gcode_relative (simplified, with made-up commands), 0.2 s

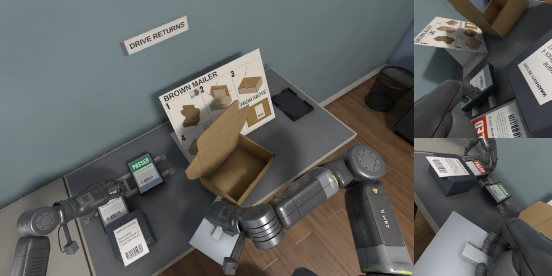R 366 35 931, -1 0 -100, 78 62 0, 7, tips 16 31 108, 19 60 110, 6 45 63, -10 43 56, -22 42 51. L 555 365 899, 25 -2 -97, -40 91 -12, 96, tips 15 17 120, 21 -110 122, 4 -111 123, -13 -111 120, -28 -108 100. Base. Camera 192 64 1644, 56 -9 -82, -28 -96 -8

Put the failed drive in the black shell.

T1 G91 G1 X0.0 Y0.0 Z0.0 A0.0 B0.0 C0.0 S0.0
T2 G91 G1 X-3.0 Y6.5 Z0.2 A3.4 B-0.8 C-6.8 S96.0
T2 M100 (thumb) 0.5 7.5 -4.6
T2 M100 (index) 0.0 -8.0 -5.3
T2 M100 (middle) 0.0 -7.3 -5.6
T2 M100 (ring) 0.0 -5.9 -4.7
T2 M100 (little) -0.4 -7.2 -6.3
